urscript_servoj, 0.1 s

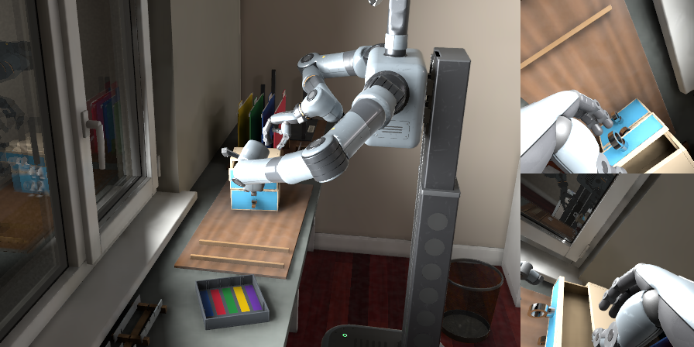R joints 67 48 -93 144 19 -115 126, 417 -61 275, 24 -8 -97, 91 -33 25, 24, tips 17 26 123, 25 67 125, 6 67 124, -13 40 66. L joints 34 68 -61 105 -71 38 -66, 471 51 206, 13 -98 -14, -1 -14 99, 55, tips 17 -11 124, 27 -82 125, 6 -83 124, -13 -40 66. Torso joints 720. Base. Camera 99 1905 967, 17 -91 -37, -98 -18 1
servoj([1.1613, 0.8425, -1.6268, 2.5111, 0.3319, -2.0043, 2.2000]) # right
rq_move(190) # right
set_thumb([0.017, 0.026, 0.123]) # right
set_index([0.025, 0.067, 0.125]) # right
set_middle([0.006, 0.067, 0.124]) # right
set_ring([-0.013, 0.040, 0.066]) # right
servoj([0.5927, 1.1890, -1.0637, 1.8319, -1.2337, 0.6701, -1.1494]) # left
rq_move(109) # left
set_thumb([0.017, -0.011, 0.124]) # left
set_index([0.027, -0.082, 0.125]) # left
set_middle([0.006, -0.083, 0.124]) # left
set_ring([-0.013, -0.040, 0.066]) # left
set_torso([0.720])
set_base([0.000, 0.000, 0.0000])

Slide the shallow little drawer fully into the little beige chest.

servoj([1.1618, 0.8404, -1.6261, 2.5104, 0.3331, -2.0057, 2.2001]) # right
set_thumb([0.016, 0.026, 0.123]) # right
set_index([0.026, 0.066, 0.125]) # right
set_middle([0.006, 0.068, 0.124]) # right
servoj([0.6159, 1.1978, -1.0722, 1.8444, -1.2546, 0.6793, -1.1097]) # left
set_index([0.027, -0.083, 0.125]) # left
set_base([0.000, 0.000, 0.0003])
